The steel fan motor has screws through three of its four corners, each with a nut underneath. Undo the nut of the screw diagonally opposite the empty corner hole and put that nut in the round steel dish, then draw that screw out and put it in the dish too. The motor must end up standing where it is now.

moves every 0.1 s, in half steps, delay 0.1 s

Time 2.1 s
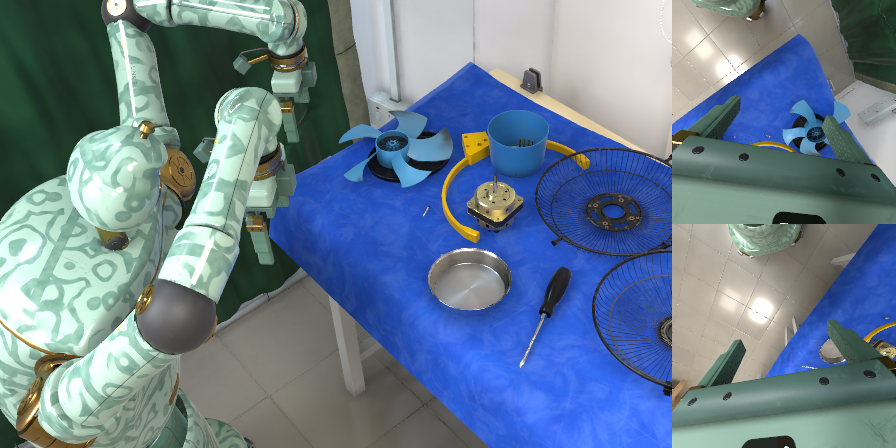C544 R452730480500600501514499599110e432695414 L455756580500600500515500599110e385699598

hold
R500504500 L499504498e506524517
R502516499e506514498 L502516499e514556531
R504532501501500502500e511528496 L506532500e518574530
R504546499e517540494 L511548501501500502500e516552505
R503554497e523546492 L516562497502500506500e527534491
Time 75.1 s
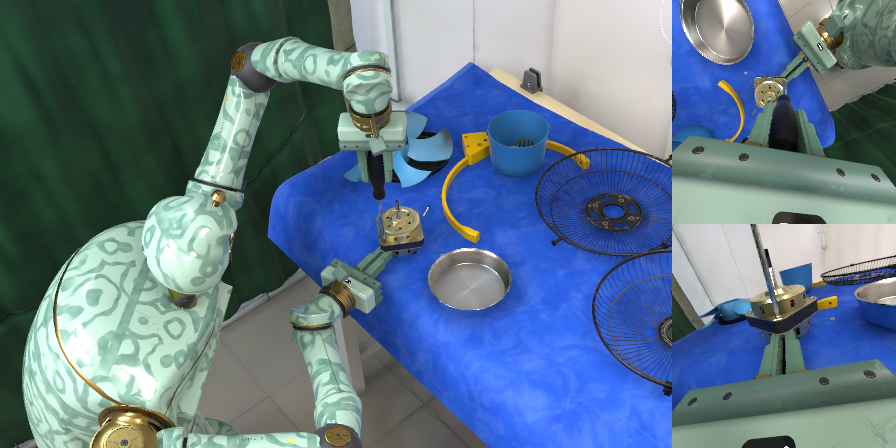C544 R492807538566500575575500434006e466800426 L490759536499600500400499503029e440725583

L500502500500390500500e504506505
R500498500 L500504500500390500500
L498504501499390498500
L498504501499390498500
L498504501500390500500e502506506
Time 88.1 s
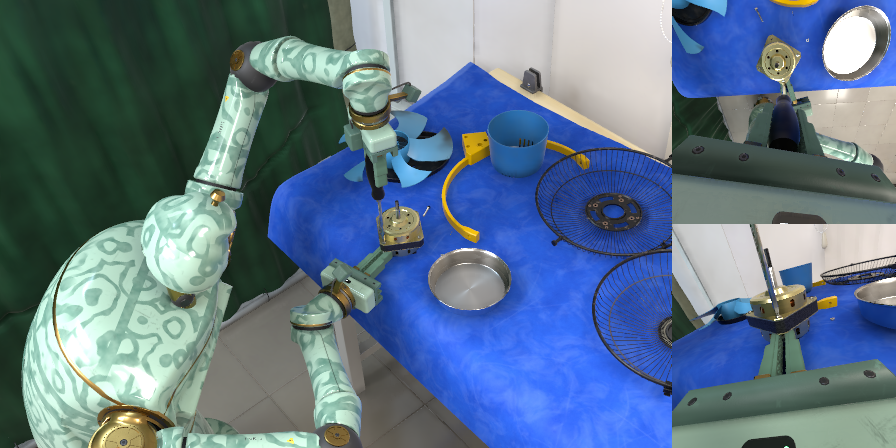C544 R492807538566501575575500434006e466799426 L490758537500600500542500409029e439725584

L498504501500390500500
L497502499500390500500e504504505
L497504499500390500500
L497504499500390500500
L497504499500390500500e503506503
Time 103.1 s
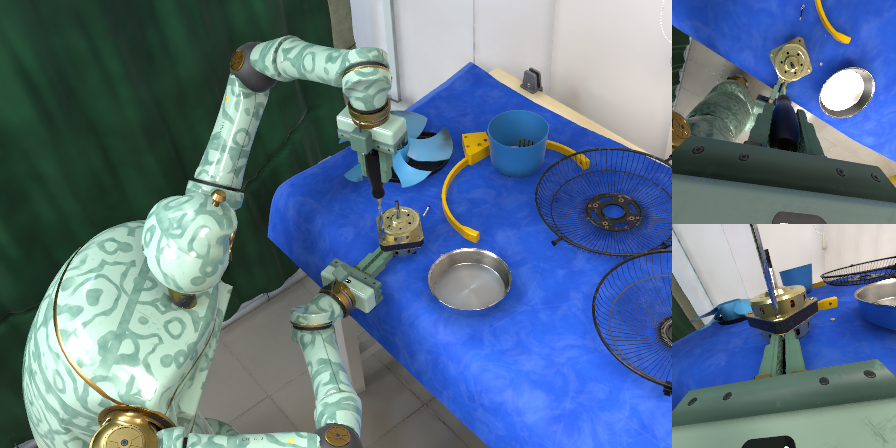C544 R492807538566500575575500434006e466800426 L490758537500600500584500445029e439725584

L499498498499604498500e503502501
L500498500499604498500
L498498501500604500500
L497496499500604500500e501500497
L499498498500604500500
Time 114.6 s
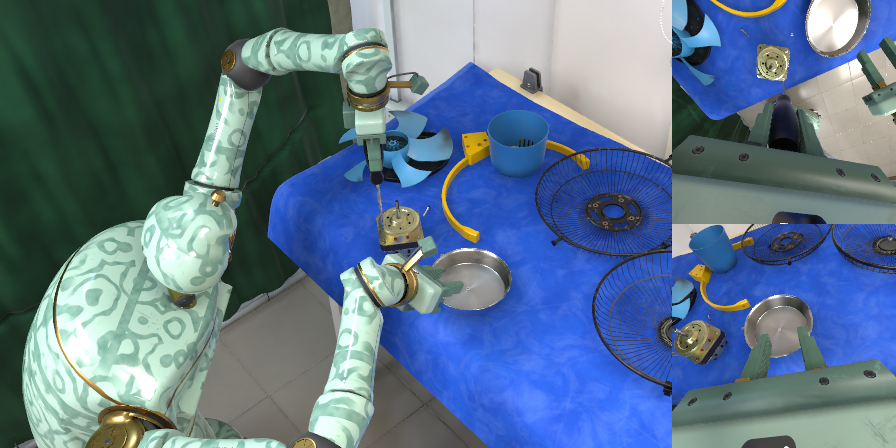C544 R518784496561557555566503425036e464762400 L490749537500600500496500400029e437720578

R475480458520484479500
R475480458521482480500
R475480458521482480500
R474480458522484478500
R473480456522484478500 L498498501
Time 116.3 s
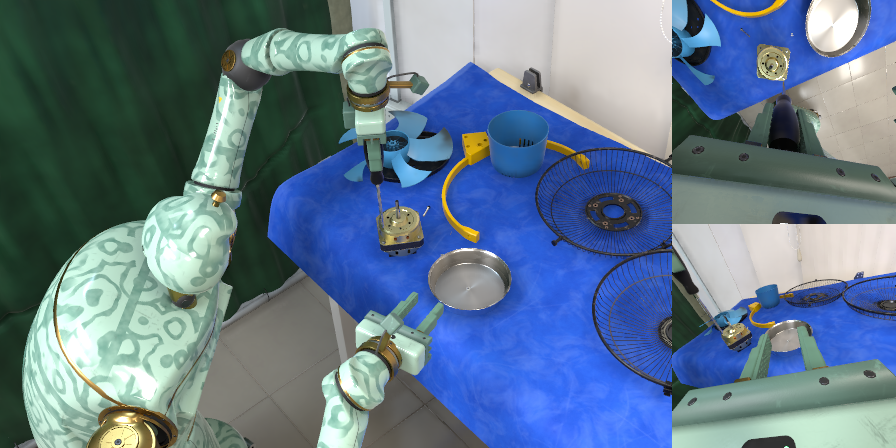C544 R508774477556513582582500443036e451783367 L491749536500600500496500400029e437720578

R503454495523498486500e494502494
R498450494524494484500e494502494
R490450495522488484500e493504492
R480454496520484483500e493504492
R470464497515478482500e492504490
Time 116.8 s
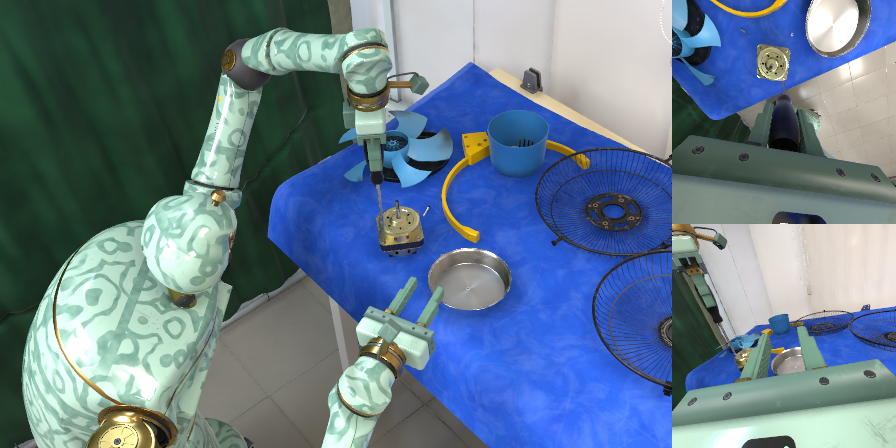C544 R507761475551489585586500449036e449782366 L491749537500600500496500400029e437720578

R462480500508474485500
R458496501500472487500
R458510501494472489500e491504492
R462524500487474494500e491508492
R468540500480478498500e494504494
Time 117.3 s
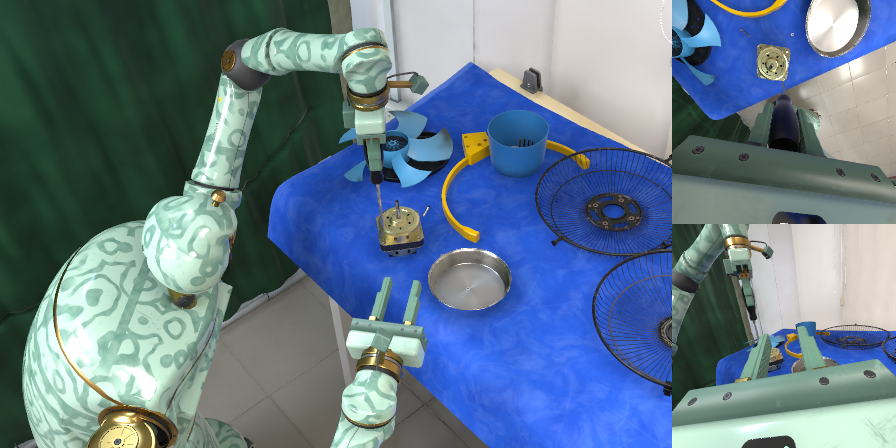C544 R498759475530481594594492468036e447782363 L490749537500600500496500400029e437720578

R473544496477482501500e494502494
R481546494475486502500e494500494
R487542492478490503500e494498496
R491534492482494504500e497498497
R496524495486496502500e499498498
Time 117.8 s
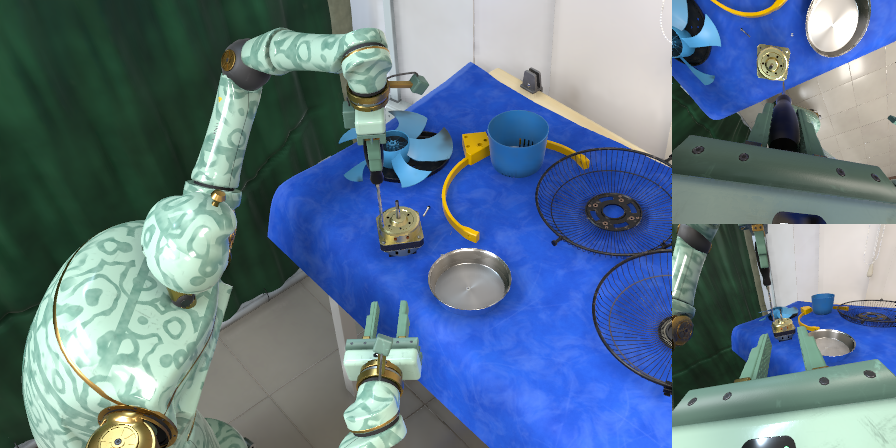C544 R492772474515502599598489486036e445783361 L490749537500600500496500400029e437720578

R497512497
hold
R498500501
hold
hold
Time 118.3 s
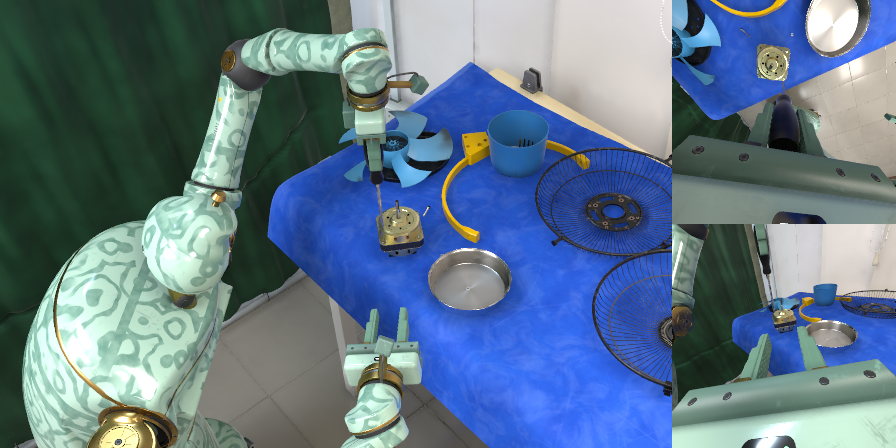C544 R492774473513507599599489488036e445783361 L490749537500600500496500400029e437720578

L497498472485500501500
L498498442471500501500e528526516
L500504437466500501500
L503508444465500501500
L503510451465500501500
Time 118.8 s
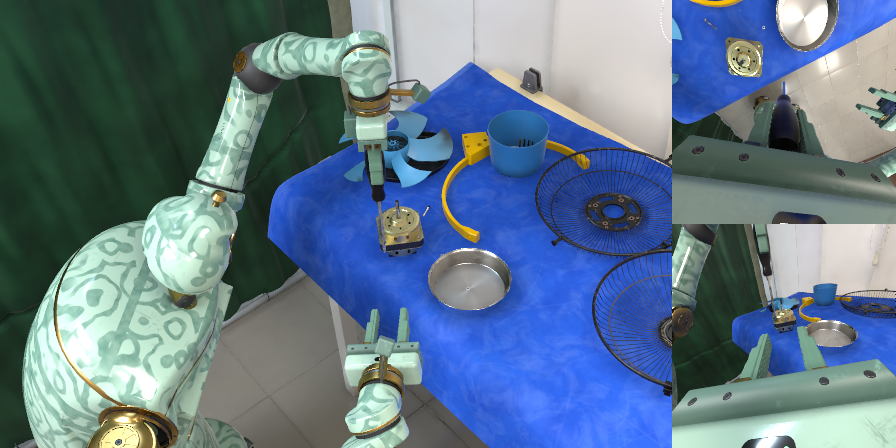C544 R492774473513507599599489488036e445783361 L491750526499598481496481402029e441724581

L504512454466500501500
L503514457466500501500
L503514457466500501500
L505514456467500502500
L505514456465500503500
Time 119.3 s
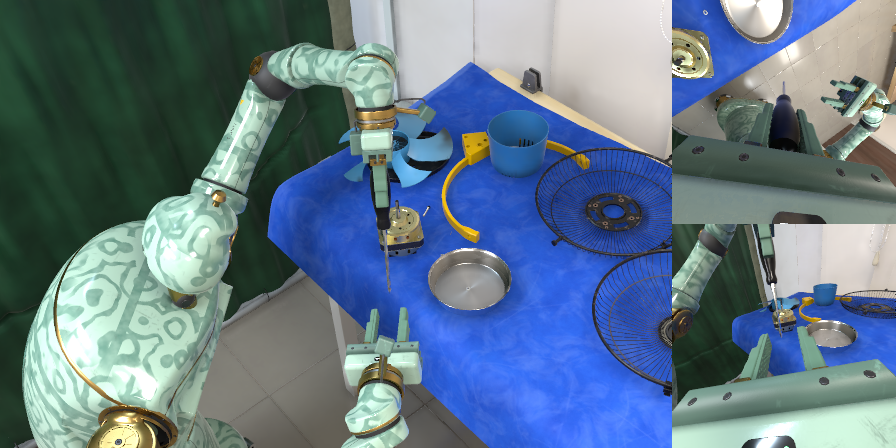C544 R492774473513507599599489488036e445783361 L492754514498588453496453412029e446734587

L503514459465500501500
L502518461466500501500
L501524464473500501500
R499500503 L499530466479500501500e512538517
R500502519 L498536469481500500500
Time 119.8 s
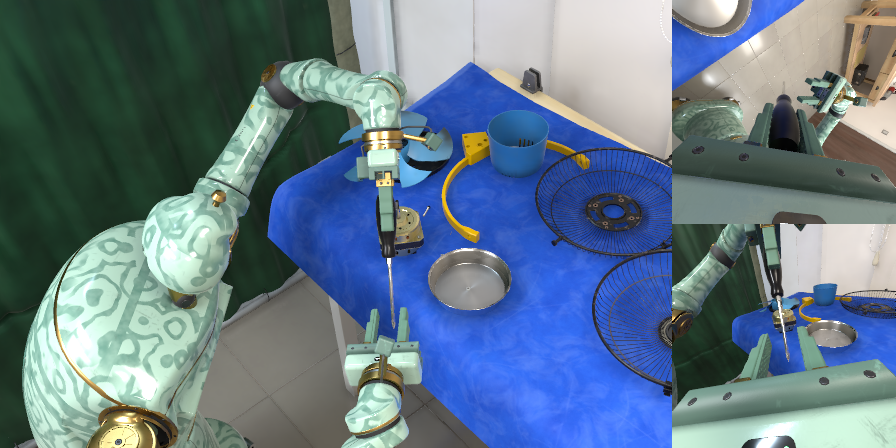C544 R492774473513507599599489488036e445783361 L493759503497572430497430428029e449743593

R503506535 L495536472481500500500
R504508543 L497522484
R504508543
R501506535
R500506525
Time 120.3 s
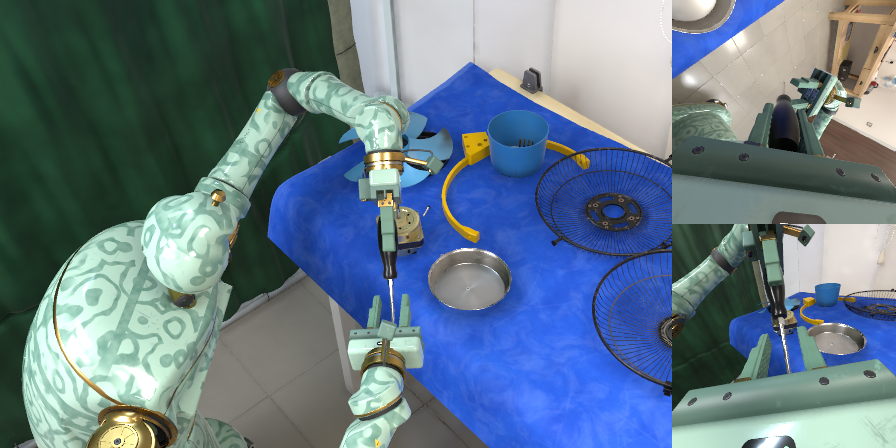C544 R493777483513507599599489488036e450783367 L493765498497565424497424435029e451750595

R500502513
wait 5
R500498500
hold
hold
hold
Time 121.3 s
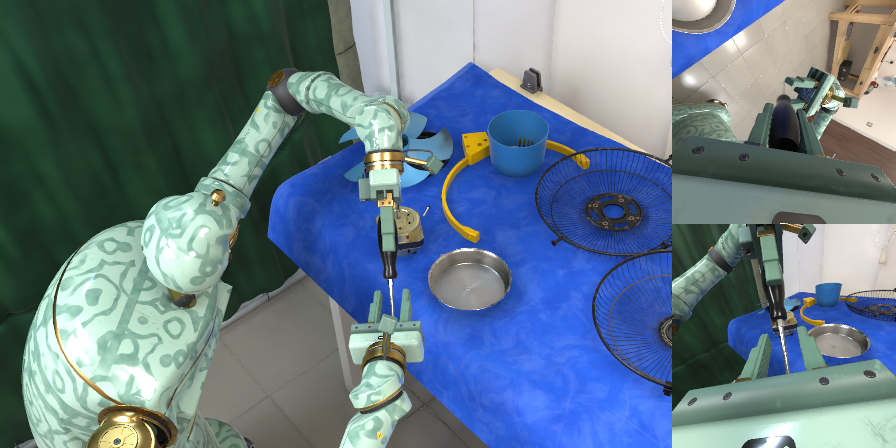C544 R494777485513507599599489488036e452783369 L493765498497565424497424435029e451750595

R496496501500500500488
R492496503500500500464
hold
hold
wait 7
L498500501500500500531
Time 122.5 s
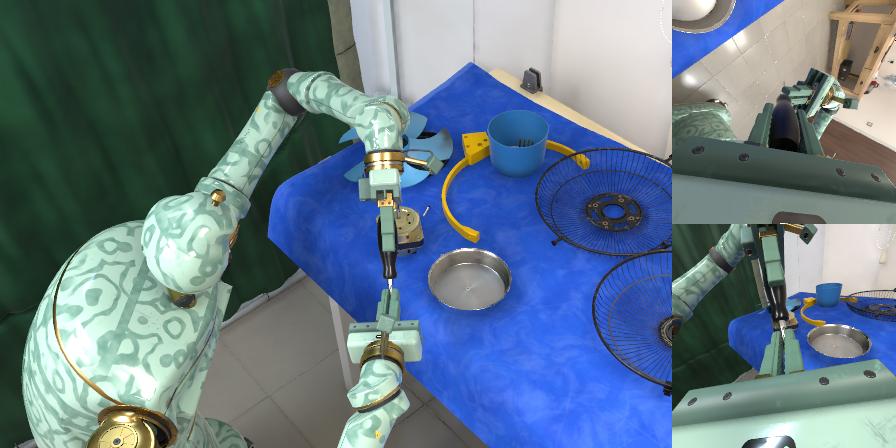C544 R493777486513507599599489487005e452782369 L493765498496565424497424435029e451750595

hold
hold
hold
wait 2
L500486513
L500466538
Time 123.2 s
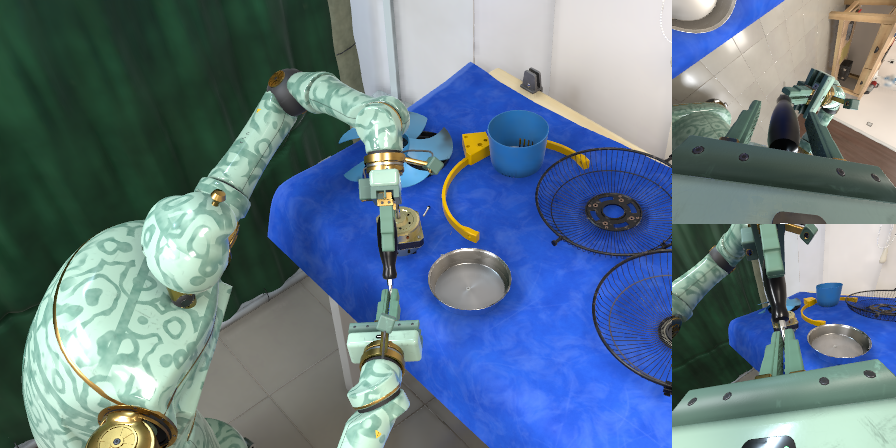C544 R493777486513507599599489488005e452782369 L493766498496565424497424435060e451750595

R499502496 L501454554
R498508488 L499454555
R514514485496504501500 L499464547503506497500
R542514493486510502500 L495478537510518492500
R561512501480514504500 L495492531517524488500
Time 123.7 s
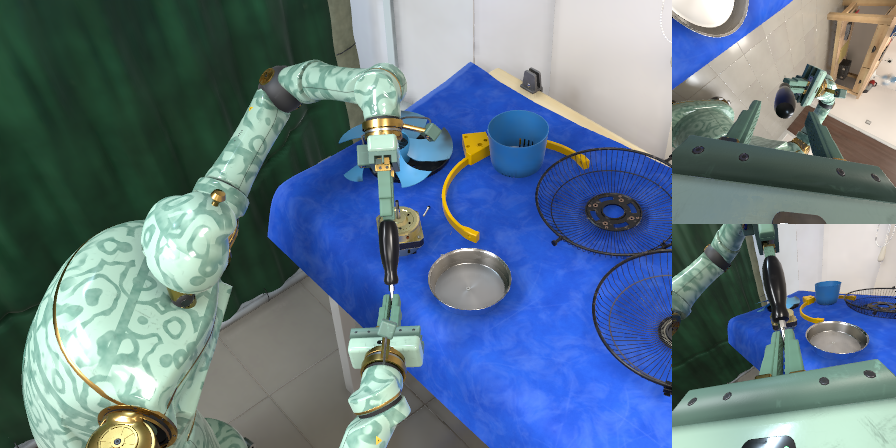C544 R494779484514508599598489487005e451783368 L493756511496565424495424435060e447749598

R566510501478516505500 L495500525521526487500
R567510499481516506500 L494502521521528487500
R570510500481516506500 L494502519519528487500e511484482
R570512500478516505500 L496502520519528487500e511486482
R568512501478518505500 L497502522519526487500
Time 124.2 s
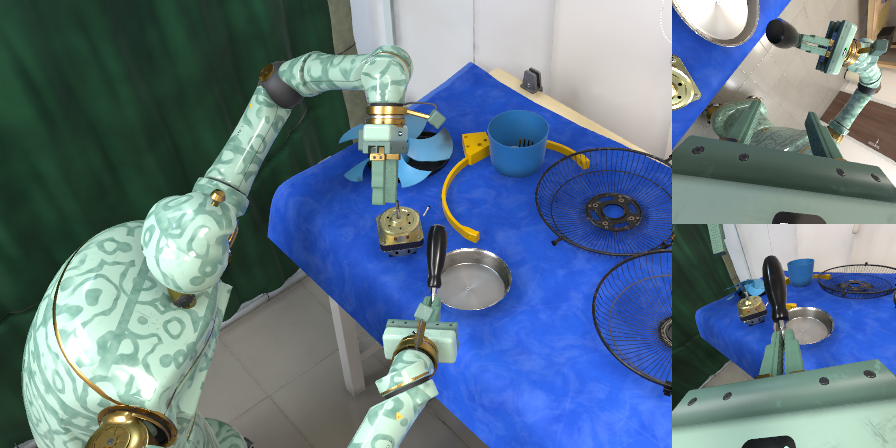C544 R512782484526526593597491476005e455769375 L492756517488578438470438428060e449744594

R564512502480518504500 L496500520519526487460
R562516503482514504500 L494502521519526487460
R563520505484514503500 L497502522519526487460
R561524505484514503500e517476558 L499502521521528487489
R559522506484514503500e516478560 L497502522521528487500
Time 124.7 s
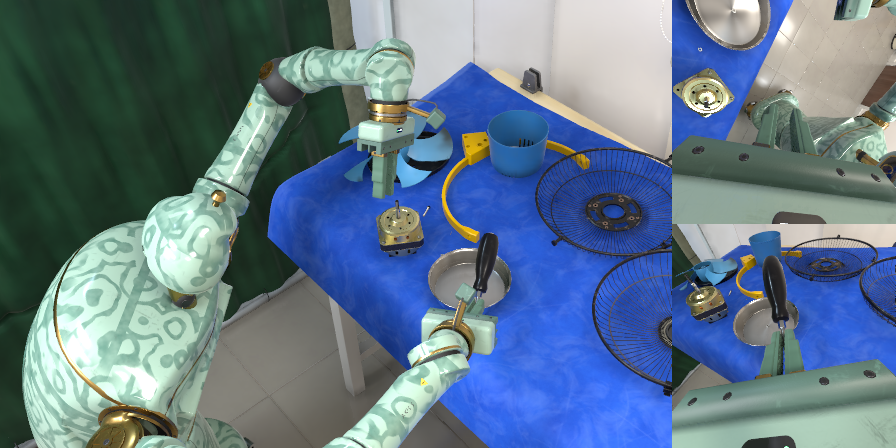C544 R528787484535542584593491466005e460760388 L492756523485588454448454428018e449739589

R557522507484514503500e519490563 L497500522519526487500
R559524508482514504500 L499502521518526486500
R559522508482512504500 L498504520518526486500
R555522507484512503500 L496508518515528489500
R550524505484514503500 L496514514510532492500
